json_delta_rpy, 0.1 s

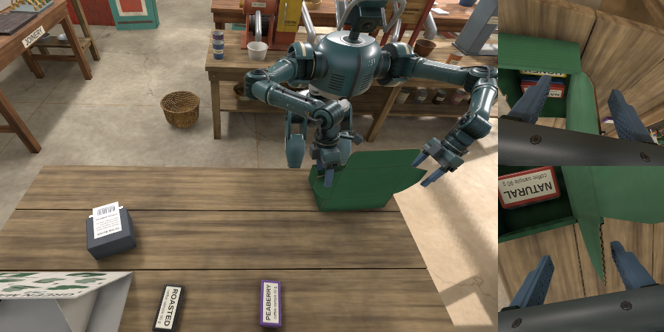R 571 -237 193, 16 14 -98, 99 0 16, 70. L 571 100 164, 13 -48 -87, 99 0 15, 70. Base. Camera 1101 -560 828, -67 11 -73, 11 99 5

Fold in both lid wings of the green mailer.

{"right": {"position": {"x": -0.3, "y": -1.0, "z": -1.0}, "grip": 0.27}, "left": {"position": {"x": -0.3, "y": -1.0, "z": 0.0}, "rotation": {"roll": 0.0, "pitch": 0.0, "yaw": 0.5}, "grip": 0.27}}
